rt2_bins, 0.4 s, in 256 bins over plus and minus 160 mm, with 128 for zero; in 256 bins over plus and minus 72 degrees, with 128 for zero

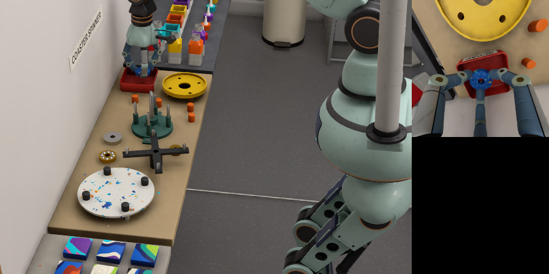R 608 -96 848, 1 0 -100, 56 83 1, 36, tips 0 -25 146, 23 13 146, -23 13 146. Base. Camera -41 1542 1840, 22 -79 -57, -96 -28 2

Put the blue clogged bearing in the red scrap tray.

0 128 129 109 128 128 128 216 128 128 128 128 128 128 128 128 128 128 128 128
